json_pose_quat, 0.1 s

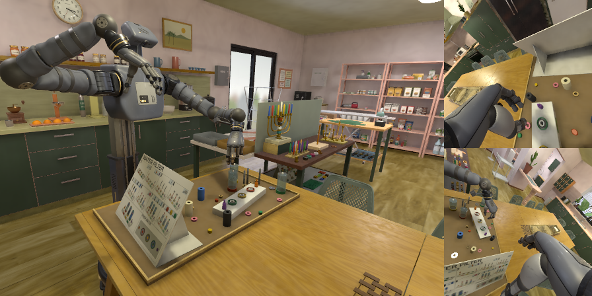R 446 -297 1324, 0 0 -100, 87 50 0, 96, tips 15 -12 123, 21 106 124, 4 106 125, -13 107 122, -28 104 102. L 620 39 1015, 0 0 -100, -41 91 0, 20, tips 15 -30 124, 24 -66 125, 6 -65 125, -10 -40 66, -21 -39 59. Base. Camera 1123 -863 1361, -50 82 -27, 85 53 3
{"right": {"position": [0.446, -0.297, 1.324], "rotation": [0.001, 0.500, 0.866, -0.002], "gripper": 0.096, "thumb": [0.015, -0.012, 0.123], "index": [0.021, 0.106, 0.124], "middle": [0.004, 0.106, 0.125], "ring": [-0.013, 0.107, 0.122], "little": [-0.028, 0.104, 0.102]}, "left": {"position": [0.620, 0.039, 1.015], "rotation": [0.000, -0.211, 0.978, 0.001], "gripper": 0.020, "thumb": [0.015, -0.030, 0.124], "index": [0.024, -0.066, 0.125], "middle": [0.006, -0.065, 0.125], "ring": [-0.010, -0.040, 0.066], "little": [-0.021, -0.039, 0.059]}, "base": [0.000, 0.000, 0.000]}

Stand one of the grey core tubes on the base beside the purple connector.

{"left": {"position": [0.610, 0.088, 0.995], "rotation": [0.000, -0.253, 0.967, 0.001], "gripper": 0.024, "thumb": [0.015, -0.027, 0.124], "index": [0.024, -0.066, 0.126], "middle": [0.006, -0.066, 0.126], "ring": [-0.010, -0.040, 0.067], "little": [-0.021, -0.039, 0.060]}}
